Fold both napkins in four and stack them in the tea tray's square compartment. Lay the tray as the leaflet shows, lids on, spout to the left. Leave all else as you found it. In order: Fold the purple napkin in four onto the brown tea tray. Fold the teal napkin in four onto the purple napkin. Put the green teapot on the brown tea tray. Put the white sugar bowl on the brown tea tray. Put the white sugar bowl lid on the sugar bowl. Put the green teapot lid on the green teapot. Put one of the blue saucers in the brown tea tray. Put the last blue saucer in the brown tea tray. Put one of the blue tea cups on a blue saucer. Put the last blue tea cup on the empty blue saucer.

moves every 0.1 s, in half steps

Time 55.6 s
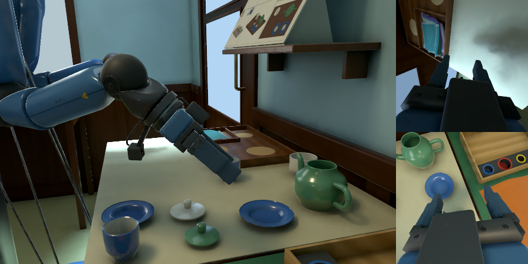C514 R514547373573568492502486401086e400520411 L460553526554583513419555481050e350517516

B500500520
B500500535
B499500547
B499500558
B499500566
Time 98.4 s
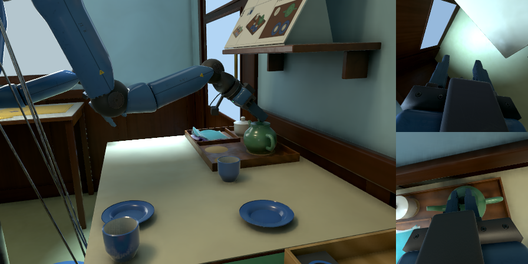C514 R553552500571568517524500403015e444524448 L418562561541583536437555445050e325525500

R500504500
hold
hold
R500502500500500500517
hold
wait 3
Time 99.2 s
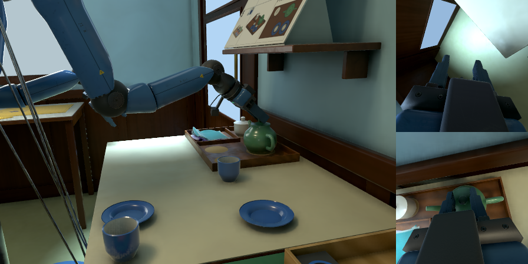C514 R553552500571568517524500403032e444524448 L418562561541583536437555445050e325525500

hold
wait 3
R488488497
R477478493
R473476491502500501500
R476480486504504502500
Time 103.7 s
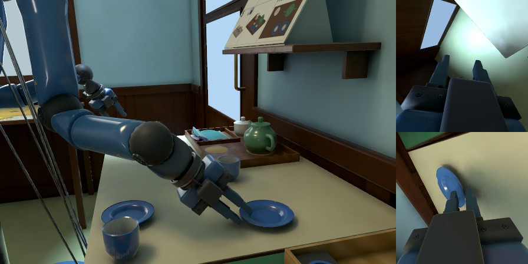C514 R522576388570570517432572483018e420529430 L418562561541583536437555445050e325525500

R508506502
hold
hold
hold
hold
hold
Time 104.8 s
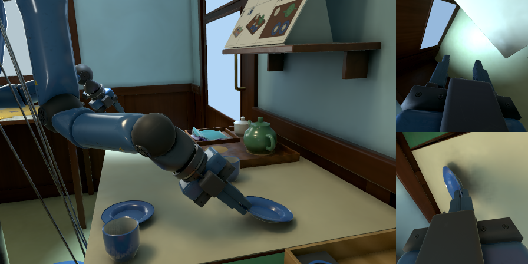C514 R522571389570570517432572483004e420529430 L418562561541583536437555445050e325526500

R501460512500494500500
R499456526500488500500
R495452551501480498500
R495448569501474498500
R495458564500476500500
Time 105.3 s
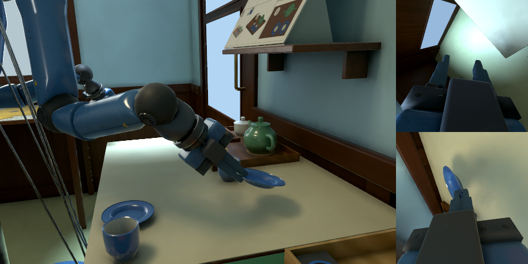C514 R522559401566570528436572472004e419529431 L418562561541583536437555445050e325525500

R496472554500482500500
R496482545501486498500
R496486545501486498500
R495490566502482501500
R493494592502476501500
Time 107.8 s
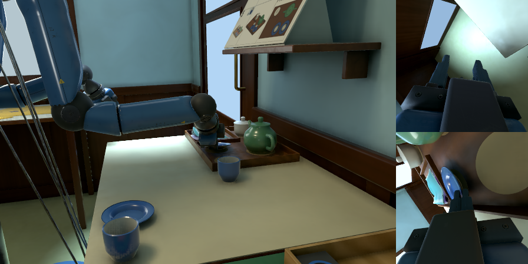C514 R511573495515568572487574434005e426529433 L417562561542583536437555445050e325525500

hold
R501512503495500502500
hold
hold
R500510500495500502515
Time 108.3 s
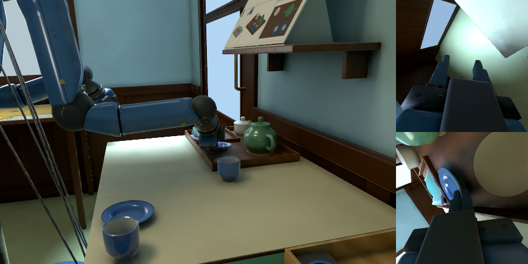C514 R511574495514568572487573433005e426529434 L418562561541583536437555445050e325525500

R500512500
hold
hold
hold
hold
hold
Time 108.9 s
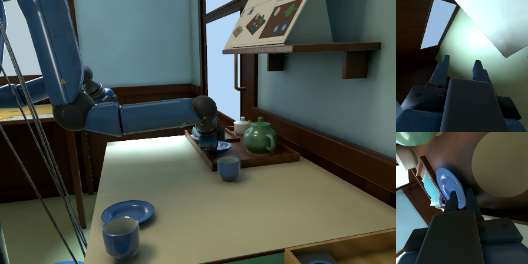C514 R511575495514569571486572432020e426529434 L418562561541583536437555445050e325525500

R497492488
R495480478
R496476476498500499500
R496478476492498498497
R491472469482494496500
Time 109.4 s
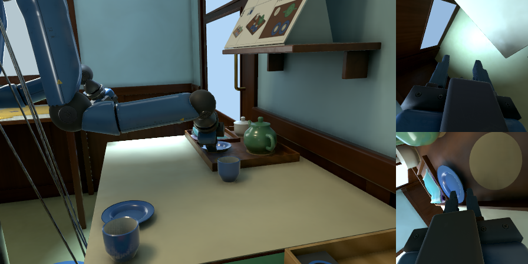C514 R511571490514571569487570430020e424529433 L418562561541583536437555445050e325525500

R488466461474490494500
R482468455469490496500
R475470455467488495500
R469474454465488494500
R463476453465488494500
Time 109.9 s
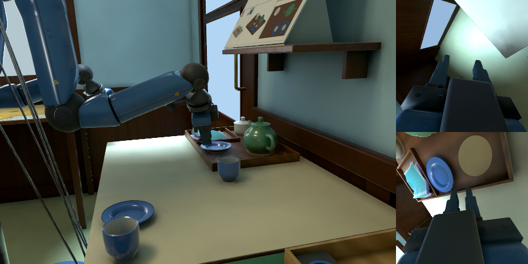C514 R505562478513587547498548412017e421529432 L418562561541583536437555445050e325525500

R455480451465488494500
R451486450465488494500
R447490450465488494500
R443490448465488494500
R439492446465488494500
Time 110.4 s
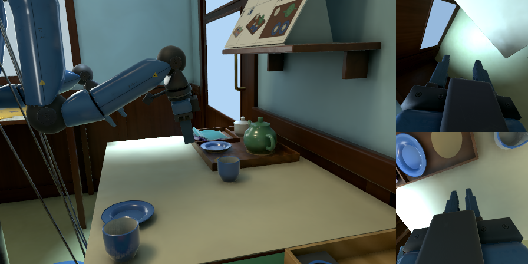C514 R491558464515597518511517402017e411529429 L418562561541583536437555445050e325525500

R438496445466488492500
R436498444465488494500
R436500444465488494500
R437504443465488494500
R438506441465488494500
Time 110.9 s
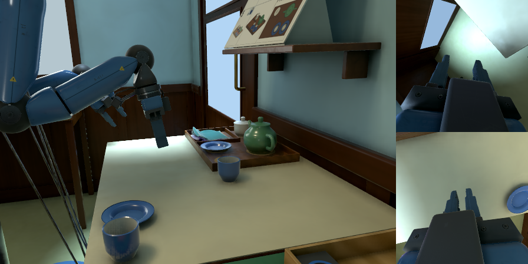C514 R474558449521597488522483404017e395525419 L418562561541583536437555445050e325525500

R441508438465488494500
R444510437466488492500
R448514437466488492500
R452520434465490494500
R457524433467490495500
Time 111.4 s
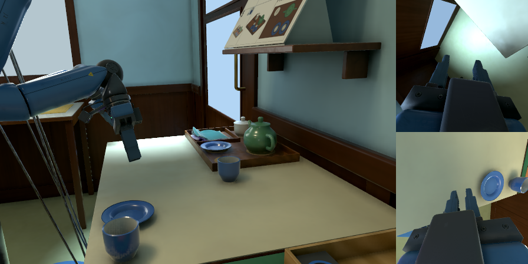C514 R459562431531587460530452418017e384516398 L418562561541583536437555445050e325525500

R464528432467488495500
R473530431465488494500
R482532436466490492500
R491528449471492495500
R498522463478492496500
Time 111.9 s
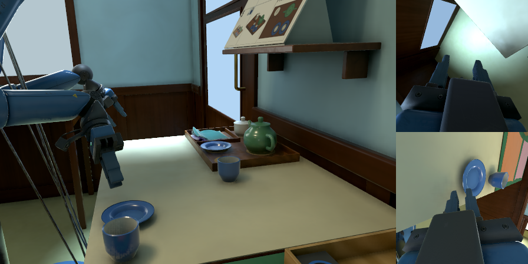C514 R452570413540569440534428440017e388509383 L418562561541583536437555445050e325525500

R501514476482494496500
R503508484486496497500
R502504492
hold
R500500500
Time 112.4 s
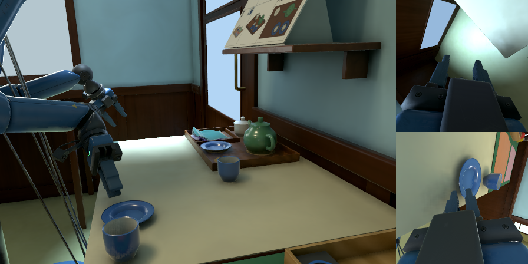C514 R453572410544562435534421449017e390509382 L418562561541583536437555445050e325525500

hold
hold
R505506494
R511514486
R511516483
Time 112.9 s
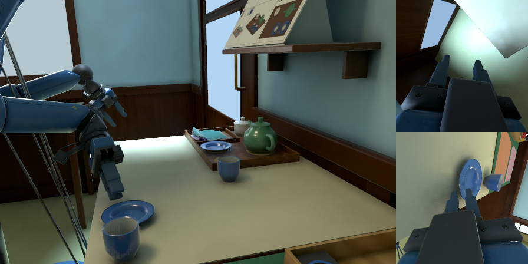C514 R454574408544562434534421449017e385509385 L418562561541583536437555445050e325525500

R511514483500500500483
R511514483
R511512487
R505508494
hold
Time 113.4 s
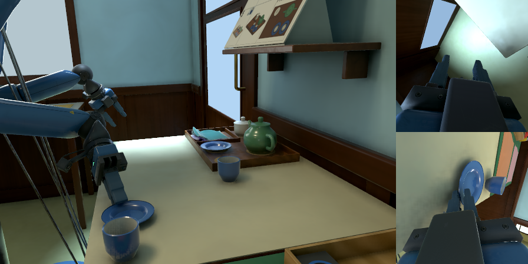C514 R457577404543562434534421449006e375510395 L418562561541583536437555445050e325525500

hold
hold
hold
hold
R500486500
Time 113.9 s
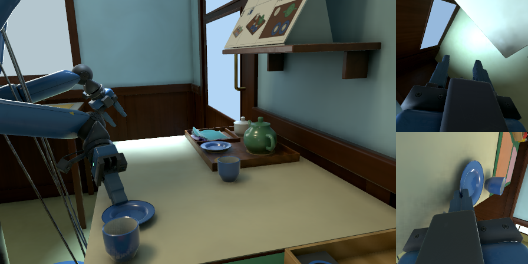C514 R457577404544561434534421449005e375510395 L418562561541583536437555445050e325525500

R500472500
R499468502
R503466504
R509468513502496501500
R519472525503494504500
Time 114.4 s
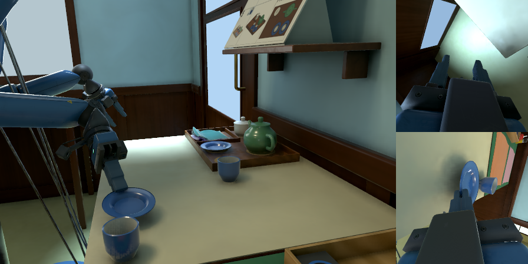C514 R458569406544563436535422448004e374508394 L418562561541583536437555445050e325525500

R535470546505494504500
R550468567508492506500
R558468577509490509500
R561468581509490509500
R560470582510490507500
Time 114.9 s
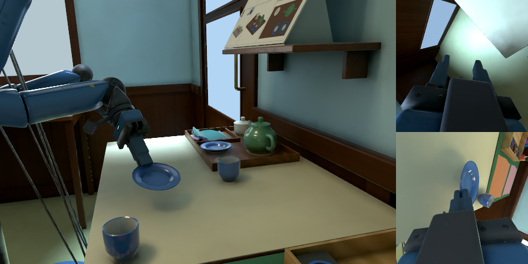C514 R471560423544570444545429446004e386518402 L418562561541583536437555445050e325525500

R560472582508490506500
R560474582508490506500
R559476584506492505500
R558478586505494504500
R556482585504496502500
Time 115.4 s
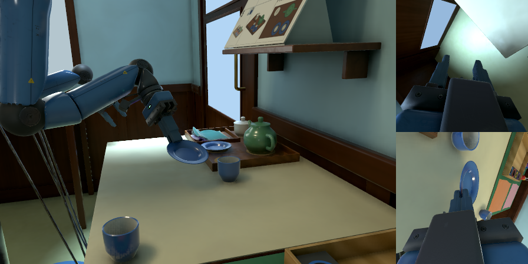C514 R487553447544576452553435445004e406528420 L418562561541583536437555445050e325525500

R548488575
R537494562
R526498544
R520500532502500501500
R526504539504498502500
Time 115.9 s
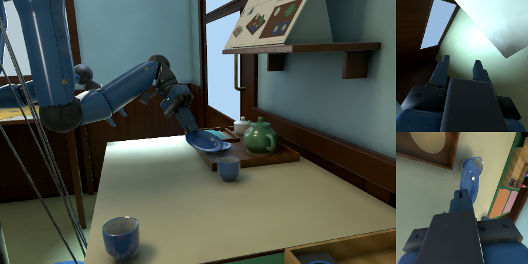C514 R497552462544577453554436445004e419529433 L418562561541583536437555445050e325525500

R536510555504496502500
R546518571505494504500
R549528577506492505500
R544534566506492505500
R532536549506494505500
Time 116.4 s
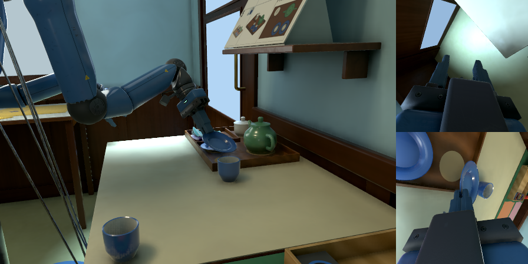C514 R508559480543581459559441445004e431527446 L418562561541583536437555445050e325525500

R521530530505494503500
R512526517504496502500
R506530510504498502500
R504534506
R501530503
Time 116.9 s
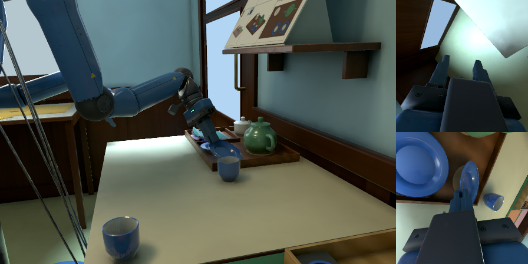C514 R512567485542583463562444445004e434526449 L418562561541583536437555445050e325525500

R499524502
R500528500
R502530496503498504500
R502530496
R500526496
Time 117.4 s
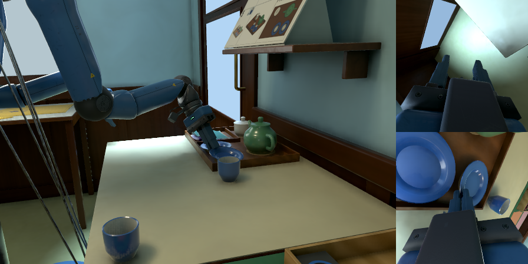C514 R512573486543582463562443446006e433526448 L418562561541583536437555445050e325525500

R500518496
hold
hold
hold
R499508497501500503513
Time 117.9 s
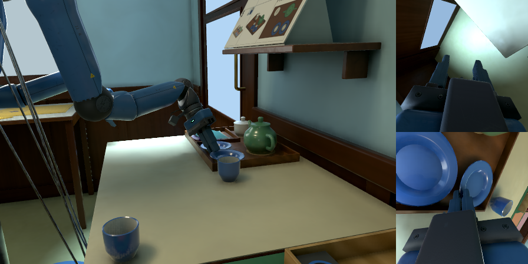C514 R512575486543582463562443446007e433526448 L418562561541583536437555445050e325525500

R499510497
hold
hold
R500500500
hold
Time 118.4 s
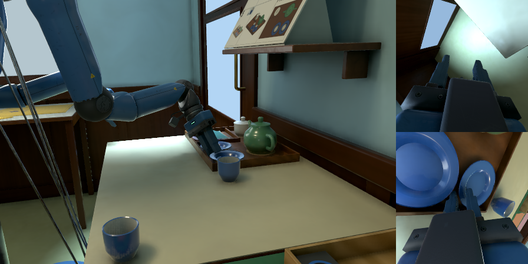C514 R512576485542583463562444446020e433526448 L418562561541583536437555445050e325526500

hold
hold
R493486505
R488474512
R486472511502502501500
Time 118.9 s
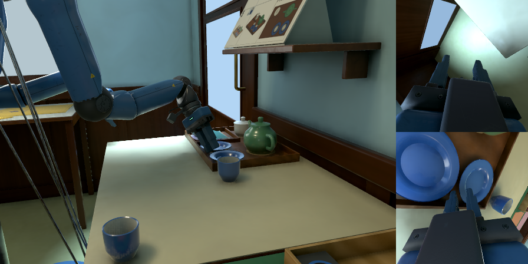C514 R510572487542583463563444445020e433526448 L418562561541583536437555445050e325525500

R487472505504502502500
R487462494509504504500
R488450479514506507500
R492444452522508509500
R499444428526510510540
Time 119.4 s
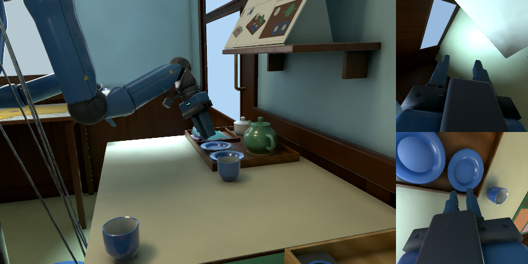C514 R507560480535590474562457435020e430527444 L418562561541583536437555445050e325525500

R505452416528510511540
R512466410528510511540
R518478409528510511540
R522488409528510511540
R524504409528510511540
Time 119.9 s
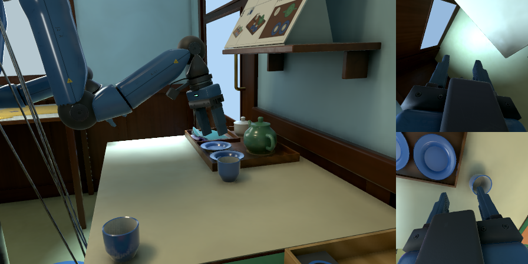C514 R512553455523597498559484421063e428528435 L418562561541583536437555445050e325525500

R526518415524508510500
R523530434518506509500
R518536458514504507500
R511530481509504504500
R507520495
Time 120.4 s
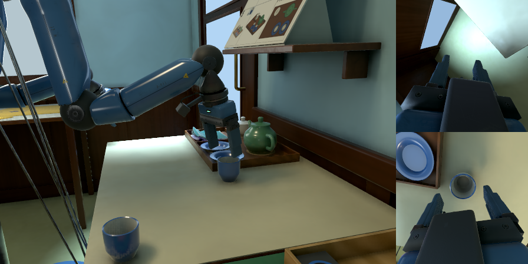C514 R517561443517598512556500417084e431528432 L418562561541583536437555445050e325525500

R503510499
hold
hold
hold
R504518502
R507536503
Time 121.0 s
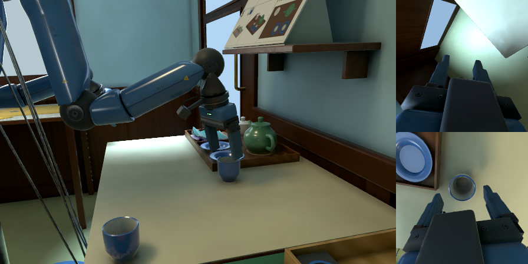C514 R517563443517598511556500417084e431528432 L418562561541583536437555445050e325525500

R507542503
R507542503501500498460
R506536505503500499460
R505528504500500500460
R504516502
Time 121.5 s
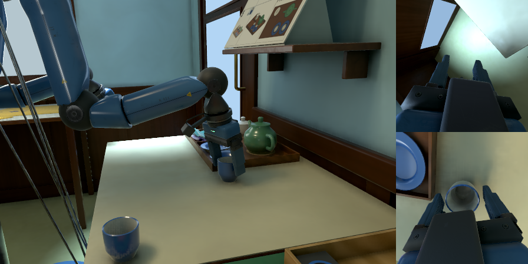C514 R519574444517598512556500417074e430528432 L418562561541583536437555445050e325525500

R500504500500500500460
R498500499500500500460
R500500500500500500490
R500500500500500500490
R500500500500500500490
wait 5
R500488500
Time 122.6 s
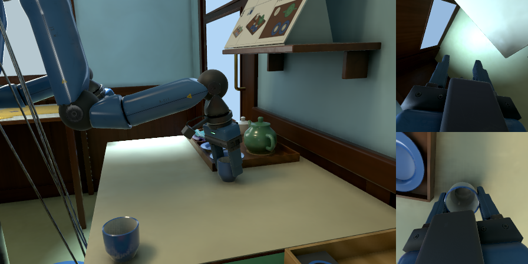C514 R519574444517598511556500417060e430528432 L418562561541583536437555445050e325525500

R499476502500502500500
R500464513500504500500
R498456528500506500500
R496452554500508500500
R495450580500508500500
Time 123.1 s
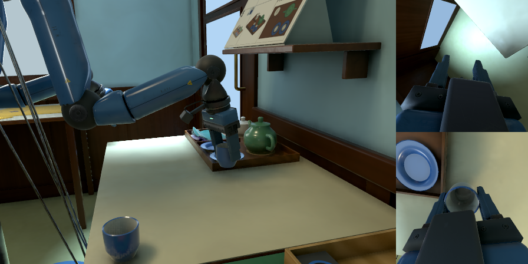C514 R519565450518598510552500414060e432528434 L418562561541583536437555445050e325525500

R493456597500510500500
R491468605502510501500
R491480607502510501500
R491490607502510501500
R492498607502512501500
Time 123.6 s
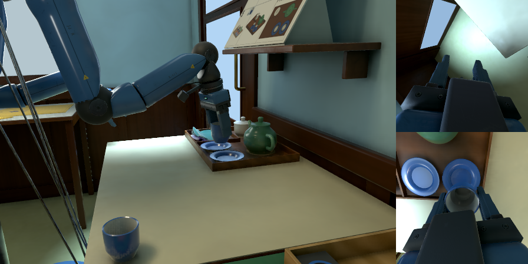C514 R516557479519598508543499410060e438526441 L418562561541583536437555445050e325525500

R492508607502516501500
R492522603501520498500
R491534591501520498500
R493540565502518501500
R497540538502514501500
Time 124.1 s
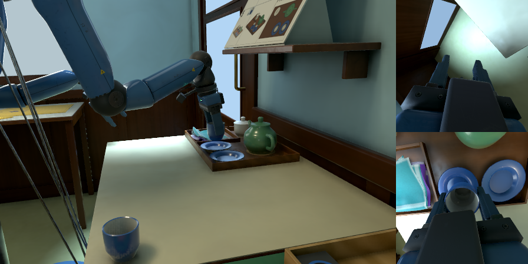C514 R514564504520598505527499404060e442524452 L418562561541583536437555445050e325525500

R499532515
R501524503
R500520500
R498518499
R500510500
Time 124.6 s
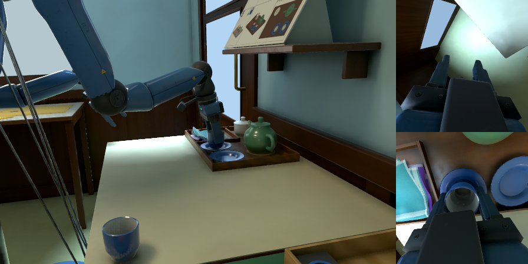C514 R514571506520598505524500403060e442524452 L418562561541583536437555445050e325525500

R500504500
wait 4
R498498499
hold
hold
hold
R500500500500500500516
hold
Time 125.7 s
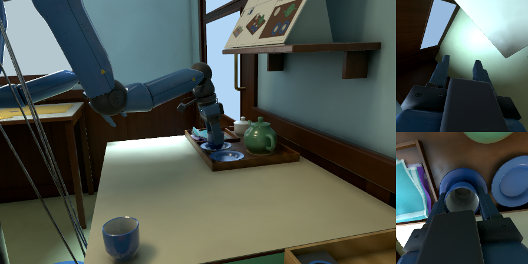C514 R514572506520598505524500403060e442524452 L418562561541583536437555445050e325525500

hold
hold
hold
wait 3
R495482497
R490464497
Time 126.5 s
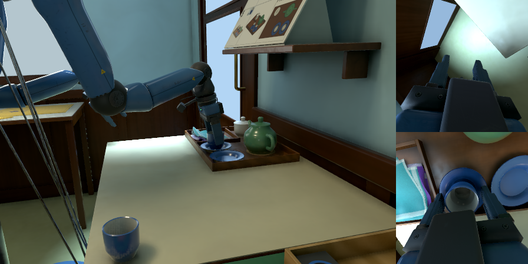C514 R514570506520598505524500403076e442524452 L418562561541583536437555445050e325525500

R490458497
R492458494500502500500
R488464483500506500500
R484470468501508498508
R479472443504512497500
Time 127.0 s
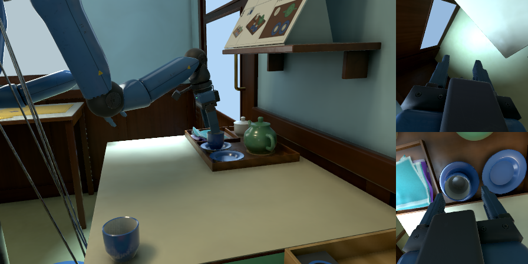C514 R510560502521598505521500402076e439525450 L418562561541583536437555445050e325525500

R470472419505516498500
R469474403506516496500
R470478397506516496500
R474484394505516498500
R478488394504516497500
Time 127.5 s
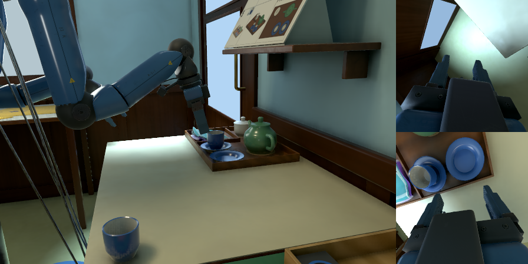C514 R503553476525597508506506400084e425529436 L418562561541583536437555445050e325525500

R483490394504516497500
R488490392504514500500
R495492391504512502500
R502496394502510501500
R504500413502508501500
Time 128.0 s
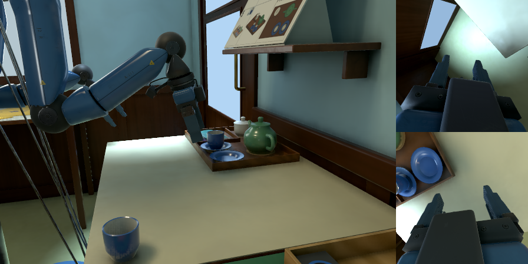C514 R500551447526596509494511401084e414529431 L418562561541583536437555445050e325525500

R505502436
R502502450499502502500
R500500453499502502500
R497502438498504504500
R490506415496506503500
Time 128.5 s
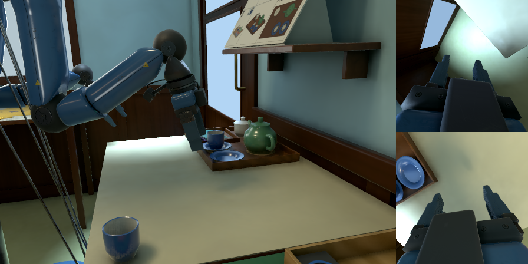C514 R500551431524597509491511401084e414529432 L418562561541583536437555445050e325525500

R479508401496506503500
R467508398496506503500
R456510399494506504500
R449510400494508504500
R443512401494508504500
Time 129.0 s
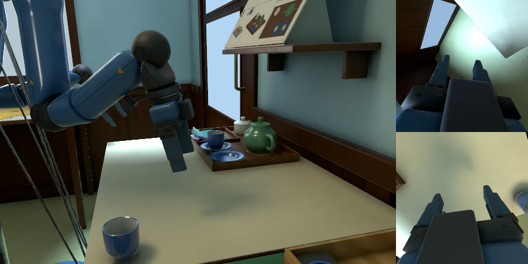C514 R491553403522597505485508402084e413529434 L418562561541583536437555445050e325525500

R440512404494508504500
R438512408493508501500
R438514408493508501500
R439516410494508504500
R441516416494510504500
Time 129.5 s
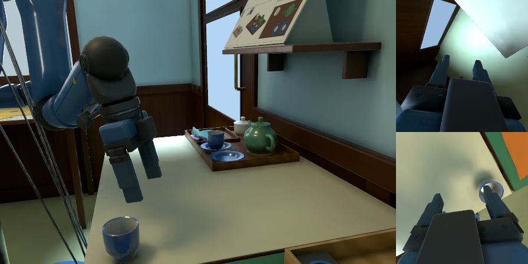C514 R474557378521598499478504403084e414529436 L418562561541583536437555445050e325525500

R452514434495508502500
R464514451495506502500
R478514467
R487512480497504501500
R494508490
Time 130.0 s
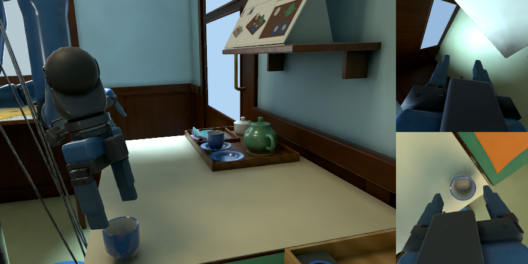C514 R465561366520598495472501404084e416529435 L418562561541583536437555445050e325525500

hold
hold
R500498500
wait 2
R504518500
R507536499
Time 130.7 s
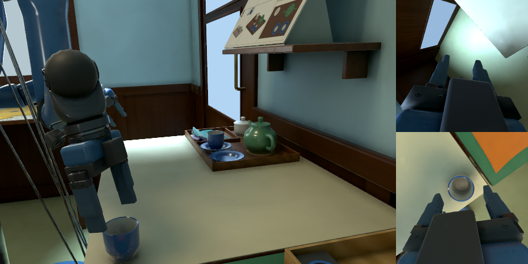C514 R465563365520598494472500404084e416529435 L418562561541583536437555445050e325525500

R507542499
R510542498500500500460
R507538499500500500460
R505528498500500500460
R503516499
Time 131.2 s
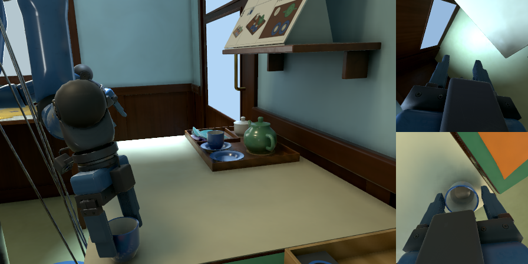C514 R468574365520598495472500404068e415529436 L418562561541583536437555445050e325525500

R500504500500500500460
R499502502500500500490
R500502500500500500490
R500502500500500500490
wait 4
R500490500
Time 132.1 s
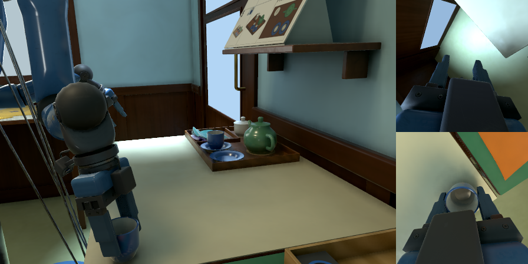C514 R468574365520598494472500404060e415529436 L418562561541583536437555445050e325525500

R501478503
R506468510500496500500
R513464520500492500500
R526458539500488500500
R539458561500482500500
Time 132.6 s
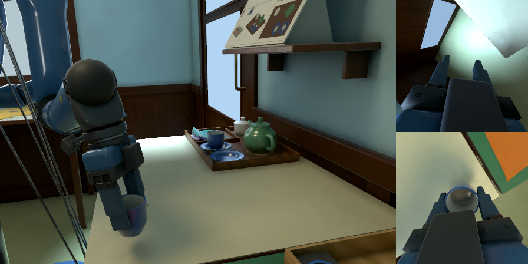C514 R472564372520598495479500402060e415529436 L418562561541583536437555445050e325525500

R550462575500478500500
R555468580500476500500
R549476573503476499500
R543484559503480499500
R531490542503486499500
